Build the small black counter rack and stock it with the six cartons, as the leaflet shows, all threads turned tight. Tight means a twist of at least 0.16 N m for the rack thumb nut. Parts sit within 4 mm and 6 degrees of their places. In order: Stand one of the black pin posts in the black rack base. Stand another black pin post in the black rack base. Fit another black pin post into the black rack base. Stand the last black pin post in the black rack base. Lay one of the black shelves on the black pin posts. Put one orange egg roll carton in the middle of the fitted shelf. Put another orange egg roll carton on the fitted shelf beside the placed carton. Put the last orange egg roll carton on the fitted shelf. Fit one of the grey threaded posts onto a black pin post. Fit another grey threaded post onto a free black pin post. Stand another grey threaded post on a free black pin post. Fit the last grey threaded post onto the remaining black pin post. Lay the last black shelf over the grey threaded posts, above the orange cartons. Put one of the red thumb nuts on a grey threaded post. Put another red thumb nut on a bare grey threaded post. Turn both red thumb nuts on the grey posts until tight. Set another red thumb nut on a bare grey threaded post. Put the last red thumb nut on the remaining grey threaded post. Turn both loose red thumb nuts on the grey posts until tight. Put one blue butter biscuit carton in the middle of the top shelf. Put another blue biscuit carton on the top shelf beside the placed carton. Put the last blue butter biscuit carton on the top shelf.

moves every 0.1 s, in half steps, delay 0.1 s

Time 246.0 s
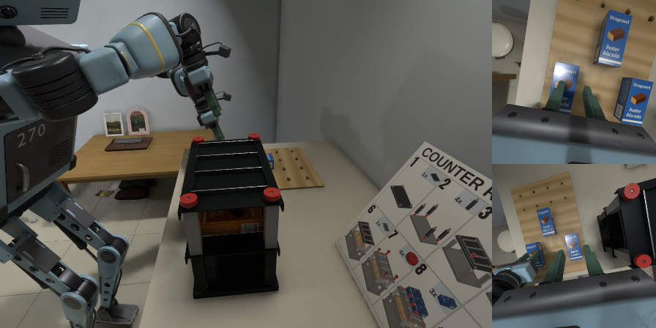C528 R480558434533594502510499401035e419523370 L475600481534594503508500400035e416538544

hold
hold
R500504494500500500540 B500500500
R500526497500500500540
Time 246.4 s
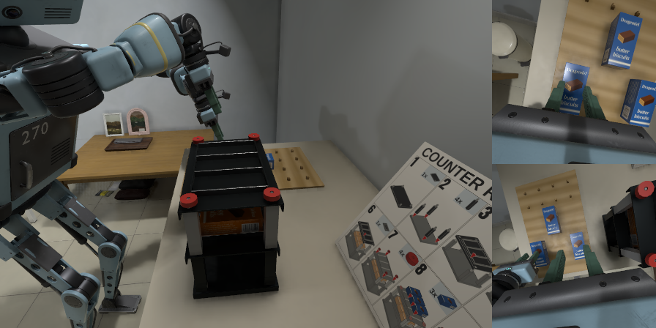C528 R480558436533594503510499401040e419523372 L475600482533594503508500400035e415538545

R498552504500500500536
R501574502
R503586495
R500590494
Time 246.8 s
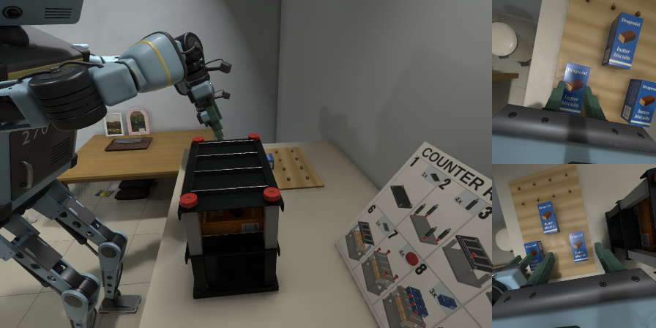C528 R480573436533594503510499401076e420532370 L475600483533594503509500400035e415538546

R499590498e501542489
R500588500
R502584499
R500574497
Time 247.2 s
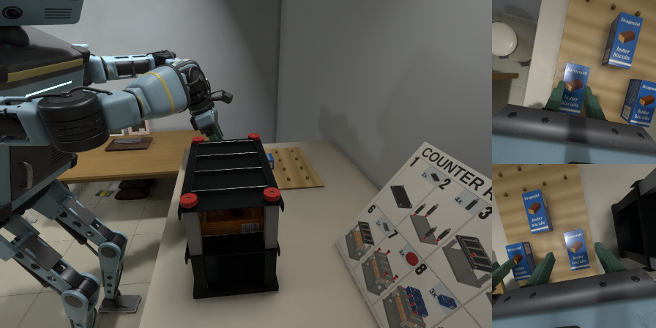C528 R479593436533594503511499401076e420542368 L475600483533594503509500400035e415538546

R500556497
R500532497
hold
R500500500
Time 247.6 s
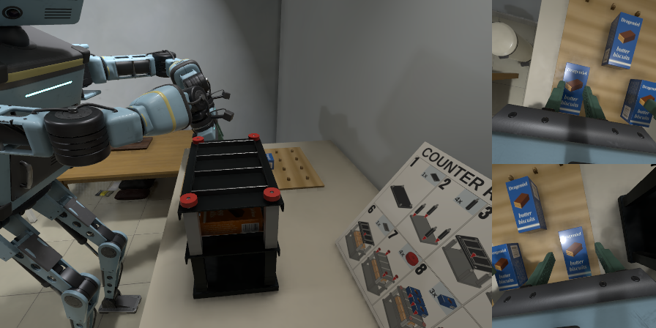C528 R479600435533594503511499401076e420546368 L475600483533594503509500400035e415538546

hold
R498504501 L500506500500500500540
R498528504 L500530497500500500540
R500554506e497522508 L500556494500500500539
R500564503 L502568496
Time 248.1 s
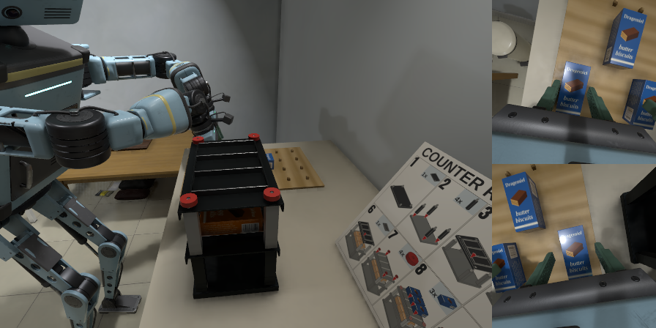C528 R479607436533594503511499401076e420549369 L475606483533594503509500400066e415541545

R500558500 L502560499
R500536500 L500536500
L500510500
R498500501
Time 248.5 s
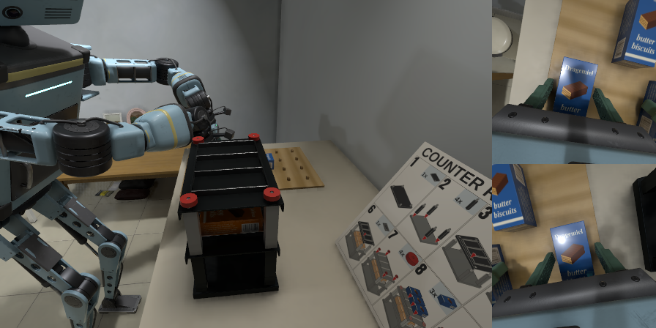C528 R479615436533594503511499401076e419553370 L475615482534594503509500400076e415545544

R498500501
R500500500500500500476 L500500500500500500476
hold
hold
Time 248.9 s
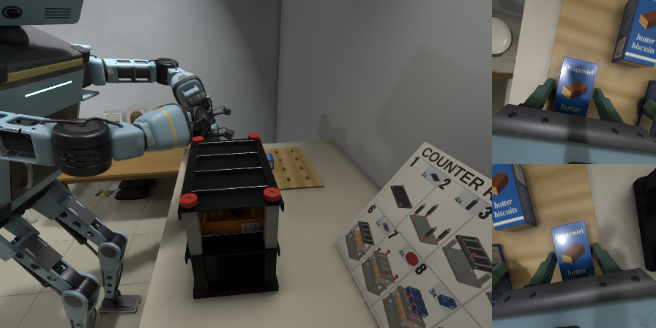C528 R479615436533594503511499401056e419553370 L475615482534594503509500400062e415545544

hold
R500494500 L500496500
R500466497 L502474496
R503434492 L502448487e506472495
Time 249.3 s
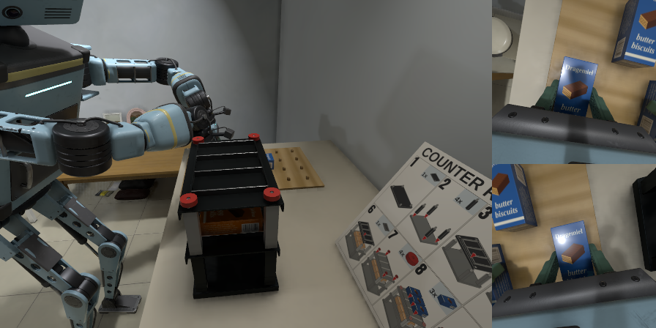C528 R479612436533594503511500401055e419552369 L475613482533594503509500400055e415545544

R506410479500498500500 L505432472500496500500e515464481
R509400468500496500500 L509428455500492500500
R511398461500494500500e501444462 L511430443500492500500
R511398461500494500500e499442466 L512434438500492500500
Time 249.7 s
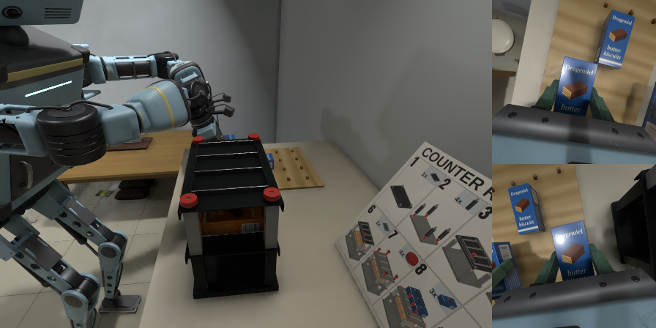C528 R481588429534594504514499401055e420541363 L477596471533594505514500401055e420537537

R510398460500494500500e498446470 L513436436500490500500
R511398458500494500500e495450473 L513434436500490500500
R512398460500494500500e493450480 L513432436500490500500
R513400457500494500500e491450481 L511434437500490500500
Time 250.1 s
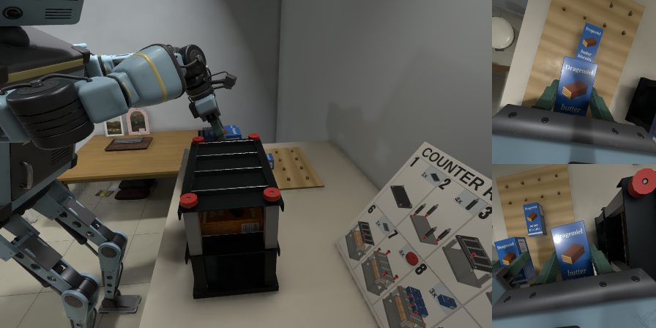C528 R484568421533594506518500402055e419529357 L480583459533594507520500402055e426530523

R515410447500494500500 L511434437500492500500
R520428435500492500500 L511436437502492499500
R525456417500488500500 L513434436502490499500
R530486401500486500500 L513436436500490500500
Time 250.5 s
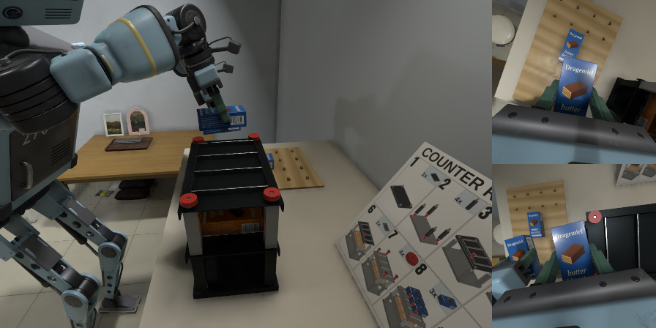C528 R488552406533594508525500403055e417522350 L482568445532594510527501404055e429523507

R532500394500486500500 L514436437500492500500e498464422
R530500401500488500500 L512440441500492500500e492464424
R525500414499490498500 L507448451499492498500e492470433
R520502432499490498500 L507460462
